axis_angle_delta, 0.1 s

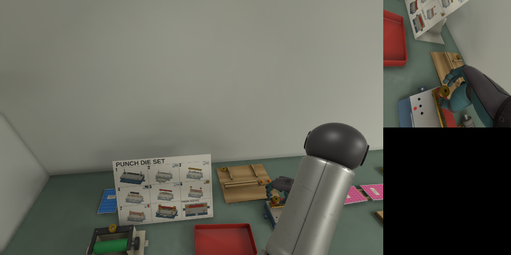R 436 -272 106, 0 -1 -100, 72 69 0, 36, tips 15 21 124, 24 72 125, 7 72 125, -10 40 66, -22 39 59. Base. Camera 28 143 846, 79 -8 -61, -10 -100 0

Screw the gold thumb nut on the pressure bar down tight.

position: -0.3 0.1 0.0; rotation: 0.02 0.00 1.00 34.5; gripper: 3.1; thumb: 0.0 0.4 0.0; index: 0.0 -0.5 0.0; middle: 0.0 -0.5 0.0; ring: 0.0 0.0 -0.1; little: 0.0 0.0 0.0
base: 0.0 0.0 0.0
